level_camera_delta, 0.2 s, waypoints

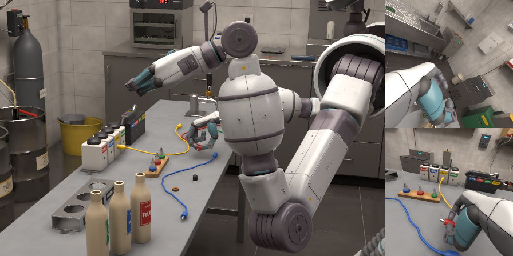R 38 751 2238, -16 92 -36, -95 -4 32, 2, tips 24 42 134, 27 72 137, 9 56 78. L -122 282 1341, -71 40 58, 51 -27 81, 20, tips 24 -30 133, 25 -87 135, 9 -54 93. Base. Camera 1586, 0 28 96, 100 -1 0

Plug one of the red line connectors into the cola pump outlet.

R495520500507492499498t501511494i502488493m500500498 L500500501500500500501t500501499i500500500m500500501 B500500500
